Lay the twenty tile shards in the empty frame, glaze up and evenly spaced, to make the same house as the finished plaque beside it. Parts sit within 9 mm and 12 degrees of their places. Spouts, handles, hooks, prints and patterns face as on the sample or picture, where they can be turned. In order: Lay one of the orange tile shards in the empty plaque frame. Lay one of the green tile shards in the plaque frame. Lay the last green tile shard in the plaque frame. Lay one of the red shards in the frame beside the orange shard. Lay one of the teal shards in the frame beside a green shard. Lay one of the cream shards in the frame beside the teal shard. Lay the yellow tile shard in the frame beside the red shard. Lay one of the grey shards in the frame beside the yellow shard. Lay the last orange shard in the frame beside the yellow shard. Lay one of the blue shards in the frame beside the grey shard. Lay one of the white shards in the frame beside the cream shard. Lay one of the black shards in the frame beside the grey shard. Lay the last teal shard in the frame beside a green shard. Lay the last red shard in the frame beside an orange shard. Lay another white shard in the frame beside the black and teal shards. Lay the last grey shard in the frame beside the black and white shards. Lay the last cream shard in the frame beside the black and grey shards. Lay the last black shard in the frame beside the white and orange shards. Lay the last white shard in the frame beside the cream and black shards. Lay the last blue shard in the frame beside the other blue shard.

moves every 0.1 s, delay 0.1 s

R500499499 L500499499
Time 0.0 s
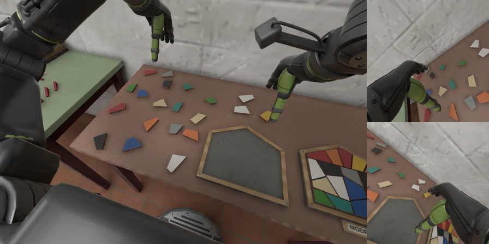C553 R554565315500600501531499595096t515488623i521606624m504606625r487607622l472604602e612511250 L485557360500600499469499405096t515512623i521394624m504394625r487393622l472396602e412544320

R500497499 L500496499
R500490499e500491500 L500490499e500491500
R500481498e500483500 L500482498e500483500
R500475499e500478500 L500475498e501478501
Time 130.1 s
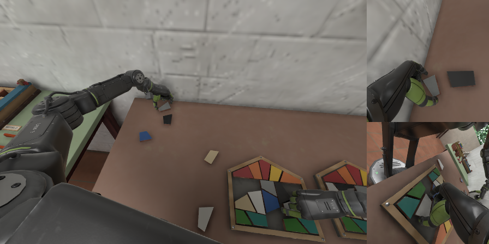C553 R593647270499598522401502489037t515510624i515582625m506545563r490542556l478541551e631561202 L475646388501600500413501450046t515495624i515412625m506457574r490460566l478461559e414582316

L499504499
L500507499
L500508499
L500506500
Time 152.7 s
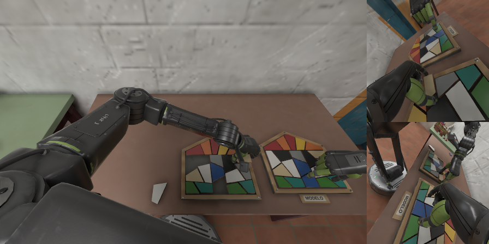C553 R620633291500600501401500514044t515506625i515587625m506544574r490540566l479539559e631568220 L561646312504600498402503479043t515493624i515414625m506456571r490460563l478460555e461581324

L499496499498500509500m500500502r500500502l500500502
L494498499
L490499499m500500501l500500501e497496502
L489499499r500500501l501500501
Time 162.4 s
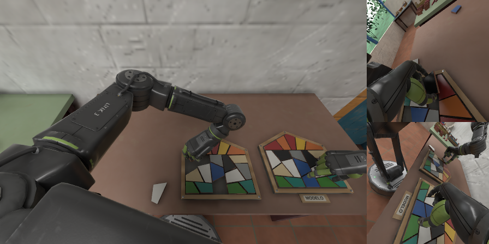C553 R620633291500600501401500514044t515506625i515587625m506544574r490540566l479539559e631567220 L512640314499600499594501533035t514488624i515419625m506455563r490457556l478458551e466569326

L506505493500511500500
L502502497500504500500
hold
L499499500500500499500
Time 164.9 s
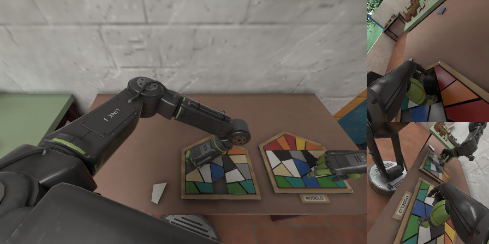C553 R620633291500600501401500514044t515506625i515587625m506544574r490540566l479539559e631567220 L515647311499600500598501518042t514492624i514415625m506456564r490458557l478458551e472572324

L498498500501500495500m500501507r500501503l501501504
L497496500502500491500i501500500m500500505r500499505l500500502
L496495500502500490500m500499504l500500502
L497496500502500490500
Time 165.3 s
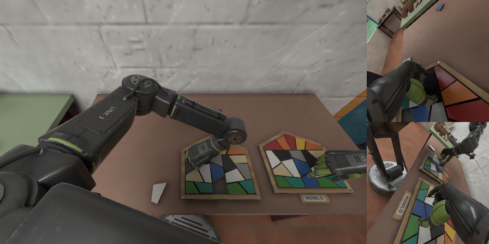C553 R620633291500600501401500514044t515506625i515587625m506544574r490540566l479539559e631567220 L515646311508600502598492518042t515492624i515415625m506457573r490459562l478460556e469572325

L501497500501500493500r500500502
L505498501l500500502
L507499501
L507499500r500501501e510497498
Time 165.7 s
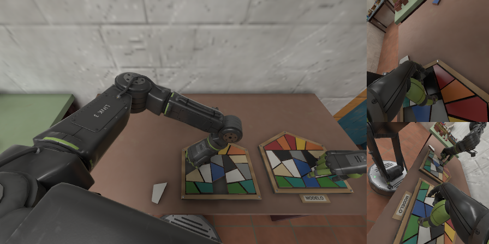C553 R620633291500600501401500514044t515506625i515587625m506544574r490540566l479539559e631567220 L516645312516599503597484518042t515492624i515414625m506456574r490459565l478460558e465571326

L506499500
L504499501l501501501
L502500500
hold
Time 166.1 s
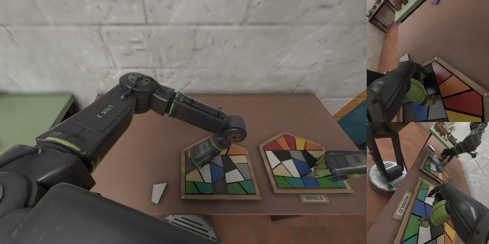C553 R620634291500600501401500514044t515506625i515587625m506544574r490540566l479539559e631568220 L519646312516599503597484518042t515492624i515414625m506456574r490460566l479461559e468570326

L498497499
L497494499
L497491499
L496490498500501500500
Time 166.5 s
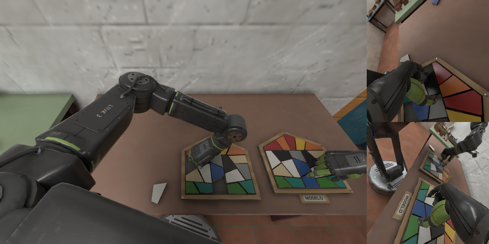C553 R620633291500600501401500514044t515506625i515587625m506544574r490540566l479539559e631568220 L519644312516599503597484518042t515492624i515414625m506456574r490460566l479461560e467570326

L489489493500503501500
L480488486500505502500
L468491477499508504500
L458495470499511505500e485493504
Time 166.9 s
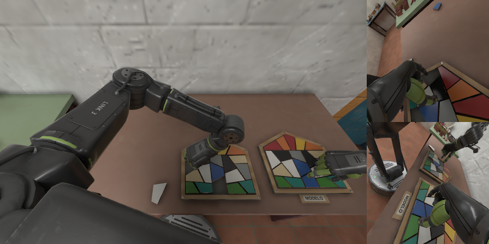C553 R620634291500600501401500514044t515506625i515587625m506544574r490540566l479539559e631568220 L513640308514599502598486512042t515492624i515414625m506456574r490460566l479461560e464568327

L452498466500512505500e489486504
L450499464500513506500e491491503
L449502464499513506500e493501500
L452505466499512506500
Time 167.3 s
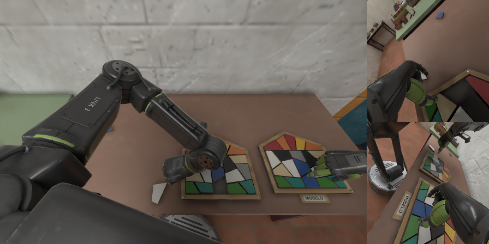C553 R620633291500600501401500514044t515506625i515587625m506544574r490540566l479539559e631568220 L492639293506600500600494494042t515492624i515414625m506456574r490460566l479461560e459564329

L461508472500510505500
L471510479500507504500
L483508488500504502500
L492505494500502501500
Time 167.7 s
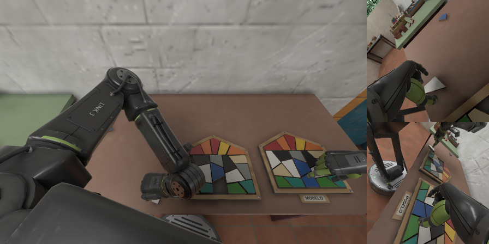C553 R620633291500600501401500514044t515506625i515587625m506544574r490540566l479539559e631568220 L477643283500600499598500480042t515492624i515414625m506456574r490460566l479461560e458569328

L497503498
hold
hold
hold
L498504499t500495500i500506500
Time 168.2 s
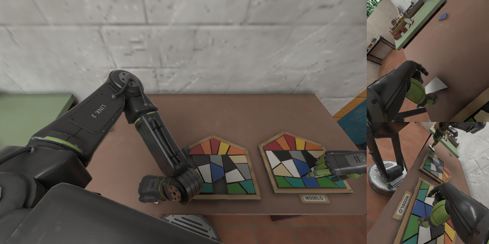C553 R620634291500600501401500514044t515506625i515587625m506544574r490540566l479539559e631568220 L476644282499600499598501479042t515492624i515414625m506456574r490460566l479461560e458570328

L498509500
L499511500t500495500
L499510500t500496500i500505500
L499508499t500497500
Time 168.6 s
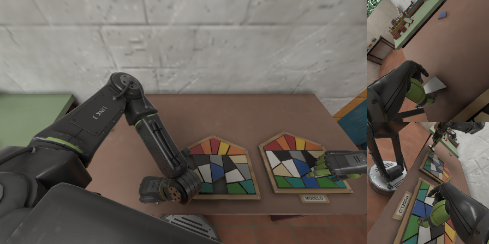C553 R620633291500600501401500514044t515506625i515587625m506544574r490540566l479539559e631568220 L476648282499600499598501479035t515488624i515420625m506456574r490460566l479461560e458572327

L499505499t500497500
Lt500499500
Lt500495500i500506500m500500499r500500499l500500499
Lt500498500i500502500m500501500r499500500
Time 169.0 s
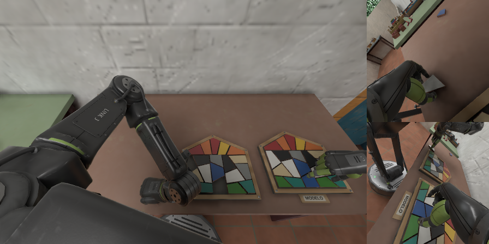C553 R620634291500600501401500514044t515506625i515587625m506544574r490540566l479539559e631568220 L476650282499600499598501479030t515485624i515423625m506456574r490460566l479461560e458574327

Lt500493499i500507499m500500499r500500499
Lt500496500i500504500m500500501r500500501l500500501
hold
Lt500501500i500499500
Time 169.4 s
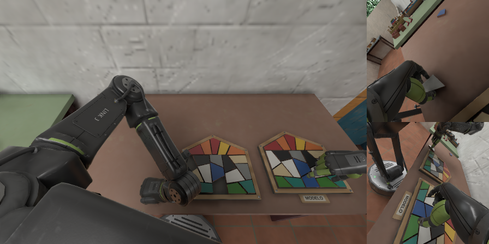C553 R620634291500600501401500514044t515506625i515587625m506544574r490540566l479539559e631568220 L476650282499600499598501479022t515480624i515429625m506456573r490460566l479461559e458574327

Lt500496499i500504499m500500499r500500499l500500499
Lt500493499i500506499m500500497r500500497l501500497
Lt500494499
L499498499m500500497r500500497l501499497
L499492499t501494499i501506499m500500497r500500497l501500497
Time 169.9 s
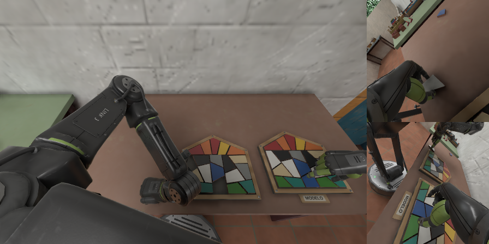C553 R620634291500600501401500514044t515506625i515587625m506544574r490540566l479539559e631568220 L476650282499600499598501479020t515478624i515430625m507456571r490460564l479461557e458574327

L499484500500499500500m500500497r500500497
L501477501500495500500i501507499m500500497r500500497l500500498
L502475502500488499500t500493499i501508498m500500497r500500497l500499498
L505482505500478499500t500491499i501509498m500500497
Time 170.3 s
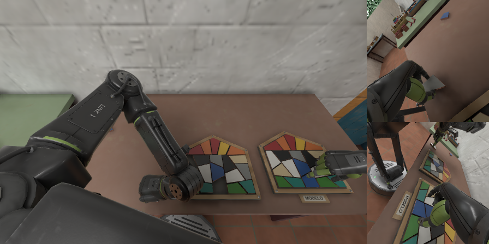C553 R620633291500600501401500514044t515506625i515587625m506544574r490540566l479539559e631568220 L476643283499600499599501485020t515478624i515430625m507456568r490460560l479461554e457570328

L507491508500470498500t500489499i501510498m500500497r500499498l500499498
L509496509500463498500t500487498i501511498m500500497r500499498
L509498510500459498500t501486497i502513497m500499498
L510500510501457497500m500499498r500499499l500499499
